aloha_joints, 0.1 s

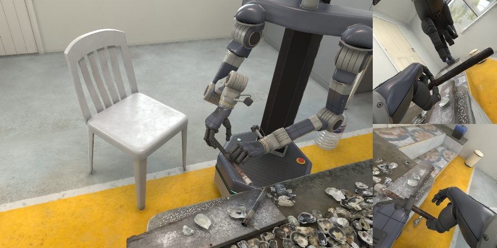R joints 31 25 -53 115 2 -104 64, 460 -142 242, 2 28 -96, 82 -55 -14, 48, tips 15 15 124, 24 78 125, 6 78 125, -10 41 66, -21 39 59. L joints -10 0 -22 88 30 -3 -30, 502 -82 187, 62 -41 -67, -55 38 -74, 2, tips 18 -36 105, 18 -61 107, 6 -45 63, -10 -43 56, -22 -42 50. Torso joints 332. Camera 1341 105 1021, -72 -32 -61, -45 89 5
[-0.179, 0.005, -0.388, 1.530, 0.519, -0.053, -0.524, 0.02, 0.018, -0.036, 0.105, 0.018, -0.061, 0.107, 0.006, -0.045, 0.063, -0.010, -0.043, 0.056, -0.022, -0.042, 0.050, 0.549, 0.445, -0.927, 2.004, 0.037, -1.816, 1.121, 0.50, 0.015, 0.015, 0.124, 0.024, 0.078, 0.125, 0.006, 0.078, 0.125, -0.010, 0.041, 0.066, -0.021, 0.039, 0.059, 0.332]

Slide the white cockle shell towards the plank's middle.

[-0.179, 0.003, -0.385, 1.536, 0.497, -0.058, -0.503, 0.00, 0.019, -0.055, 0.094, 0.023, -0.042, 0.092, 0.006, -0.044, 0.063, -0.010, -0.043, 0.056, -0.022, -0.042, 0.050, 0.549, 0.444, -0.927, 2.005, 0.036, -1.816, 1.121, 0.50, 0.015, 0.015, 0.124, 0.024, 0.078, 0.125, 0.006, 0.078, 0.126, -0.010, 0.041, 0.065, -0.022, 0.039, 0.059, 0.332]
